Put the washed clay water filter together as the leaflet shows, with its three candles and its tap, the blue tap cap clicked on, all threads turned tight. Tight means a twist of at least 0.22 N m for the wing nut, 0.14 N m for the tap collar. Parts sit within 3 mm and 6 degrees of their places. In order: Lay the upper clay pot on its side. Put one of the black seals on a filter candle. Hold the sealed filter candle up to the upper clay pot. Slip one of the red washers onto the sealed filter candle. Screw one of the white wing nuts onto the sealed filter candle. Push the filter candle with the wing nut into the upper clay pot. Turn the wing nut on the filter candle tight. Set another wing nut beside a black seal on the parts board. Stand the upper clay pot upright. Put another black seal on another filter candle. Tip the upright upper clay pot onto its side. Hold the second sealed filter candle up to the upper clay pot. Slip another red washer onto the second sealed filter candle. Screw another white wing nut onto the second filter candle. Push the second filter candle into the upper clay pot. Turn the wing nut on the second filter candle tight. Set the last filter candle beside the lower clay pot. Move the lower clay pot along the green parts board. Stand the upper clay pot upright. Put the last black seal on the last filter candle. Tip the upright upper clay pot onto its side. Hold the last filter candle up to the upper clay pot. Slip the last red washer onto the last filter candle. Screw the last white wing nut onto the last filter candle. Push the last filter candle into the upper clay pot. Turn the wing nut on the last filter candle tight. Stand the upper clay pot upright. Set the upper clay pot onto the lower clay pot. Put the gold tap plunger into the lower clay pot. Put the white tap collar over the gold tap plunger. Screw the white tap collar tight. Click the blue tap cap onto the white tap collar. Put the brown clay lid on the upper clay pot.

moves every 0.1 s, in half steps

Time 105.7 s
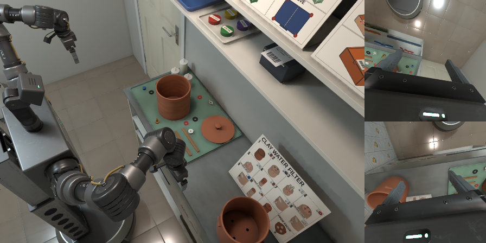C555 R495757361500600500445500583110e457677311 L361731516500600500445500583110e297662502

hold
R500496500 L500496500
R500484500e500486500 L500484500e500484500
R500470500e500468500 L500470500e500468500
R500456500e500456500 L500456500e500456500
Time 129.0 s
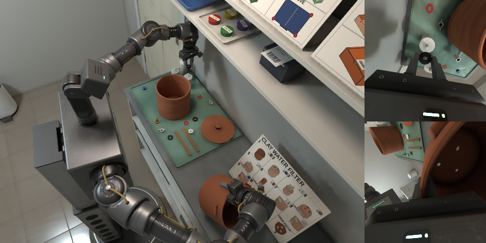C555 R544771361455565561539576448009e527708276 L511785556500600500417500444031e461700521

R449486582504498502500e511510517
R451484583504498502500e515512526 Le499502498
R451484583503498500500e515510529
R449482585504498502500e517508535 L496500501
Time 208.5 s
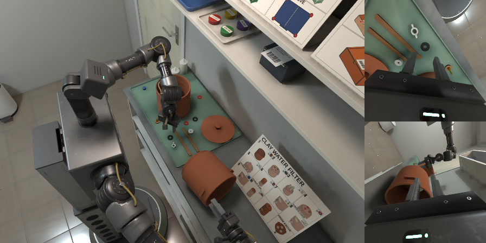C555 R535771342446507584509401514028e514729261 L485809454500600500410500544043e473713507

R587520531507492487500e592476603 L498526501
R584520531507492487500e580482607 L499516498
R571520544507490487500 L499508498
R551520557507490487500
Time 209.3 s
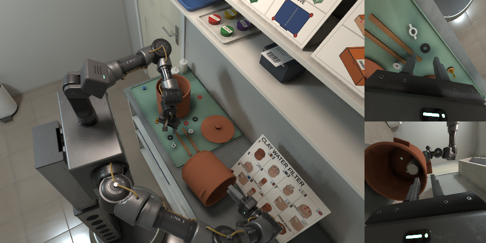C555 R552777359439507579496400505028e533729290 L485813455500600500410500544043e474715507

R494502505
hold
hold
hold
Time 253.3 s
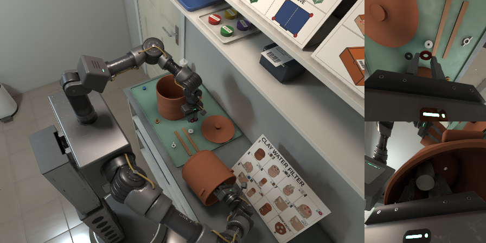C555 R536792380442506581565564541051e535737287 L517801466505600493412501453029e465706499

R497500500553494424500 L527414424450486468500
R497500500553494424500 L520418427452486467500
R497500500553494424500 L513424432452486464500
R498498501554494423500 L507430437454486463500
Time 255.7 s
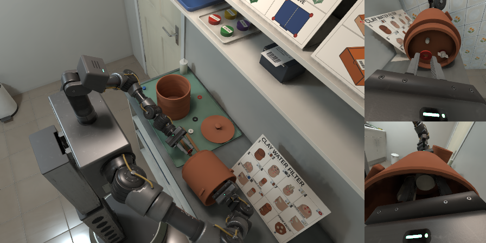C555 R535792380442507581569450553051e537734289 L513798415569516429432550446029e425769510

hold
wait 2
L515494473
L531488448
L535488443
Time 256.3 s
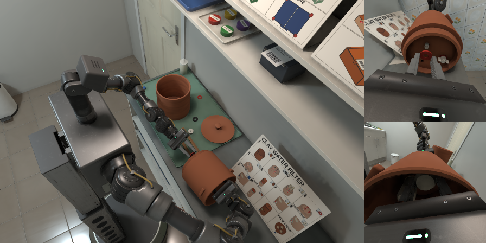C555 R535792380442507581569450553051e537734289 L517796408569516429432550446029e429770506

L527494459
L514496479
hold
hold
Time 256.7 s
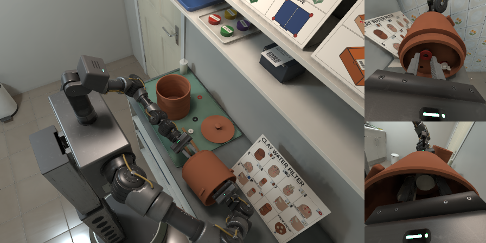C555 R535792380442507581569450553051e537734289 L520796404569516429432550446029e434770502

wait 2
L499500498
L499500496
L501500494
L502500496
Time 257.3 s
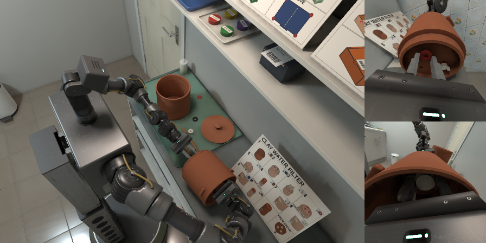C555 R535792380442506581569450553051e537734289 L520796404569516429432550446029e434771502

L503500498
L503500498
L502500496
L502498493
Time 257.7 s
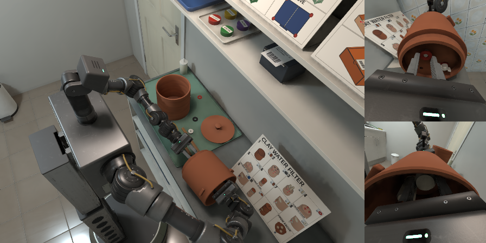C555 R535792380442507581569450553051e537734289 L521796403569516429432550446029e435771501

L504498492501500502500
L505498491
L505498491
L505498494
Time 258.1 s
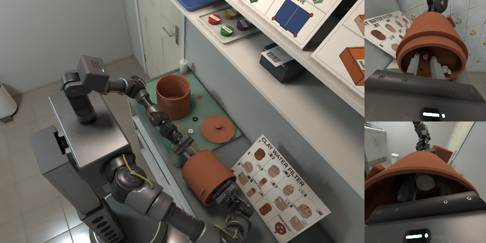C555 R535792380442507581569450553051e537734289 L522796401569517429432550446029e436771500

L505498494
L505500494
L502500493
L498500501
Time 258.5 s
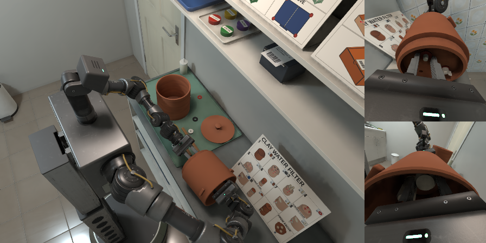C555 R535792380442507581569450553051e537734289 L523796401569517430432550446029e437771499

hold
hold
hold
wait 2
L499500498500500500510
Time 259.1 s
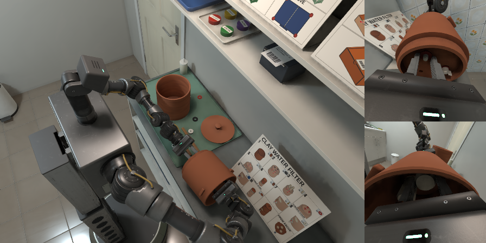C555 R535792380442507581569450553051e537734289 L523796401569517429432550446029e437771499

L499500498500500500509
hold
hold
L496498505
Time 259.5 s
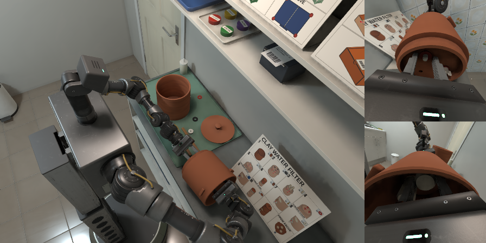C555 R535792380442507581569450553051e537734289 L522796400569517429432550446038e437771499

L479494521
L460490543503500500500
L450496556517500512500
R498498501 L450506556532502526500
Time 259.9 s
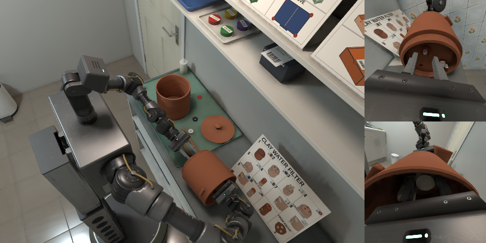C555 R535792380442506581569450553051e537734289 L516795407568522430431550448038e432768506

L456514551543504533500
L464518548545504536500
L467518546546504537500
L467518546546504537500
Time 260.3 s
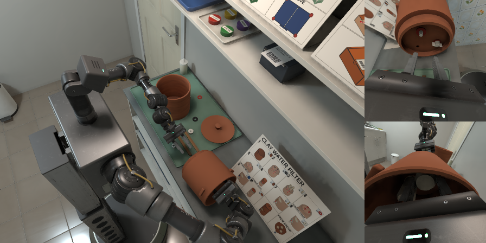C555 R535792380442506581569450553051e537734289 L508798417557556440418544464038e439748515

L465516547548504536500
L465514550549504538500e587374466
L462510552548504539500
L461508555546506540500
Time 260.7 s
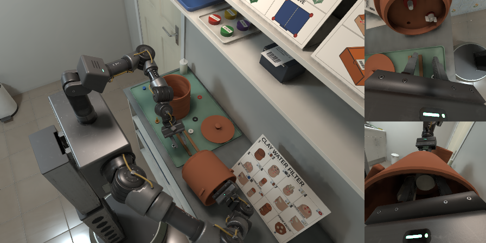C555 R535792380442506581569450553051e537734289 L501800426538584461408531478038e454726510

L461508555546506540500
L461510555546506540500
L464520548546504540500
L469530542542504538500
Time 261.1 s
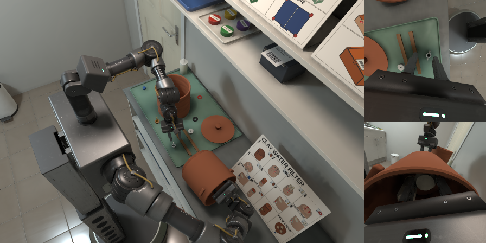C555 R535792380442507581569450553051e537734289 L493803437511599488401510488038e466712498

L481536525528504524500
L491538512513502510500
L495532504
L497522502
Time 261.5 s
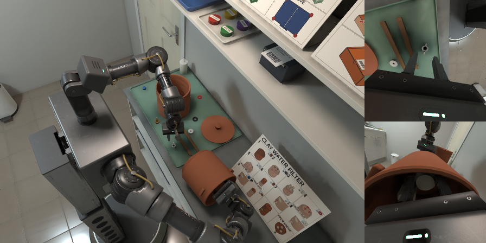C555 R535792380442506581569450553051e537734289 L490810440500600500400500491038e471714490

L500510500
hold
hold
hold
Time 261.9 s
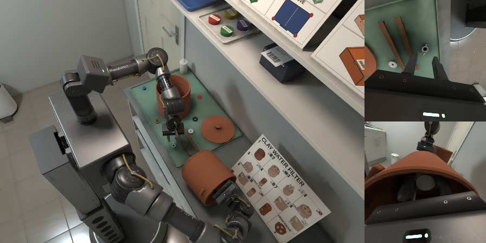C555 R535792380442506581569450553051e537734289 L490811440500600500400500491038e471715490

hold
L500528500500500500493
L502556499500502500500
L500568497
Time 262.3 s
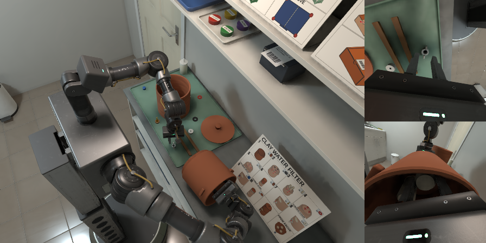C555 R535792380442506581569450553051e537734289 L491819440500600500400500491031e471719489

L500560500
L498546501
L498534501
L500518500
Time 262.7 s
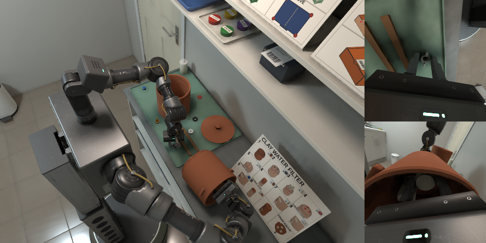C555 R535792380442506581569450553051e537734289 L491827440500600500400500491031e471727488

L500508500
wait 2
L498498501
L498498501500500500469
hold
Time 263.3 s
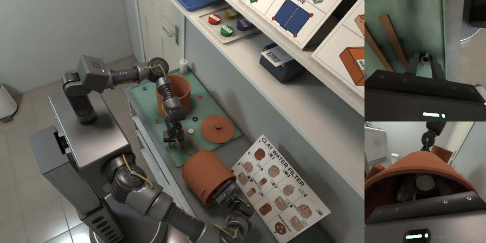C555 R535792380442506581569450553051e537734289 L491828440500600500400500492031e470727487

hold
hold
hold
hold
L500486500499498498500
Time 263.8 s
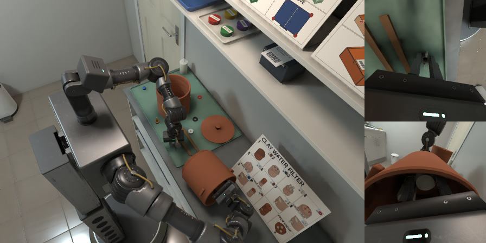C555 R535792380442506581569450553051e537734289 L491828440500600500400500492021e470727487

L502458499495494496500
L502434493484478495500
L505420481464454492500e457468581
L506418475449434496500
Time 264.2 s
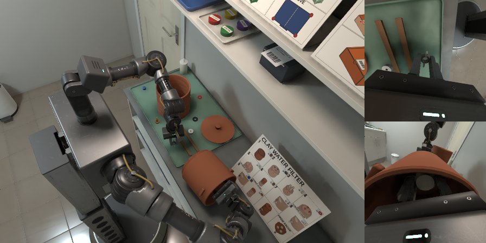C555 R535792380442506581569450553051e537734289 L492817438504599489403502476021e466722496

L506416472444426503500
L505418471443424511500
L506422468444422515500
L503428468444424523500
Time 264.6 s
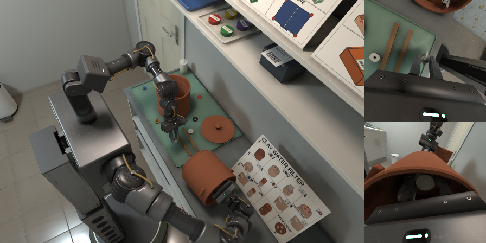C555 R535792380442506581569450553051e537734289 L493800432515589457429480433021e452724513

L500434470445426527500
L499438473446428531500
L499444473447430536500
L498452474448432540500e451538525
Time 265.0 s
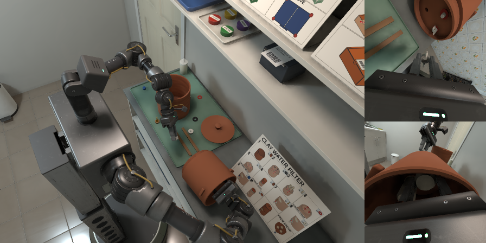C555 R535792380442506581569450553051e537734289 L493787426525573437476442423021e440731521

L496458475447434543500e453542518
L496464478447436546500e454546515
L496472478447438549500e456552509
L497478480446440551500e456554506
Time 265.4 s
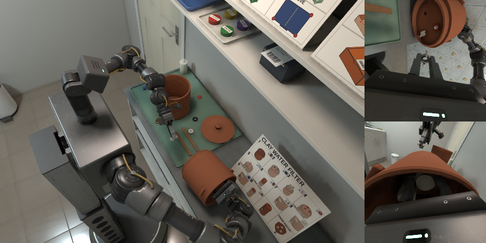C555 R535792380442506581569450553051e537734289 L493780422536557427528418450021e432740524

L497484482443442554500e456556501
L499492486443446554500e455558497
L500500487441448555500e454560493
L503506490440450556500
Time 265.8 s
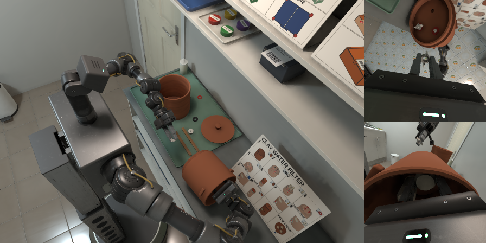C555 R535792380442506581569450553051e537734290 L493778418547543423568427501021e423751523

L505514494440454556500
L510522497438458558500
L514528499435462557500
L521536504433466557500
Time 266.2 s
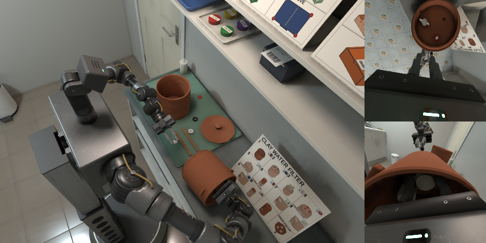C555 R535792380442506581569450553051e537734290 L495782418556529422582469548021e414764519

L528542506428470558500
L536544510429478555500e476554463
L544544511426486555500e491548459
L549536508423494551500e503548452
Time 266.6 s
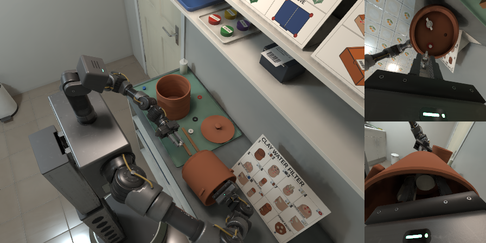C555 R535792380442506581569450553051e537734289 L502791419561512421573531561021e409775511

L550526499421500548500e513550442
L543514487438502535500
L533504477468502517500
L525498473
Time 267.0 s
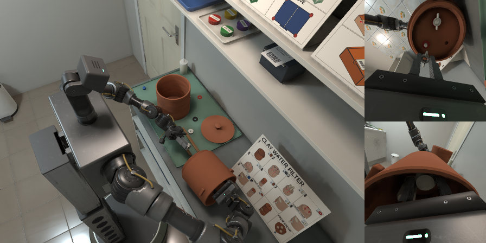C555 R535792380442506581569450553051e537734289 L511794418559492420561569539021e413783501

L516498478
L507498487
hold
hold
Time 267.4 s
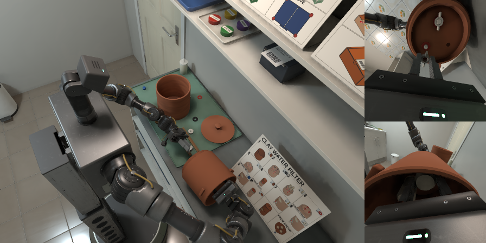C555 R535792380442506581569450553051e537734289 L513794414559492420561569539021e415784498

hold
L500500500
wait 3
L513502475
L527506449
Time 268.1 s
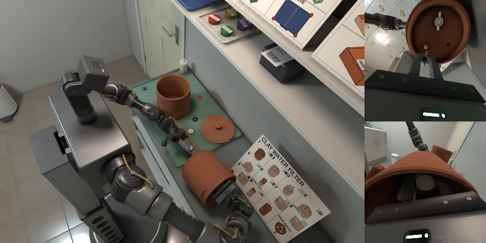C555 R535792380442507581569450553051e537734289 L514794413559492420561569539021e416784497

L530504444
L524502459501500502500
L514498479
hold
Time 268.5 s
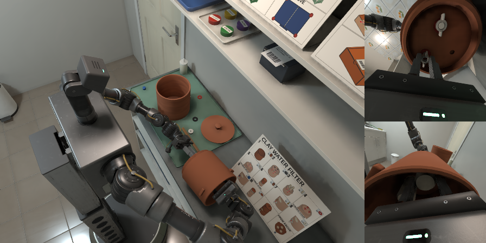C555 R535792380442506581569450553051e537734289 L519795404559493420561569539021e422786491

hold
hold
hold
L499500498
L499500496
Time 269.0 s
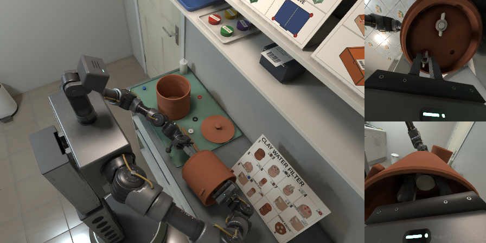C555 R535792380442506581569450553051e537734289 L519795404559493420561569539021e423786491

L501500494
L504498495
hold
L502498499
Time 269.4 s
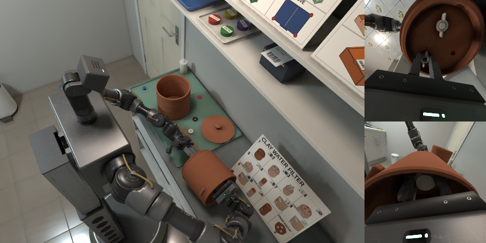C555 R535792380442506581569450553051e537734289 L520794403559493420561569539021e423786490

L503500498
L504500495
L504500492
L505500491
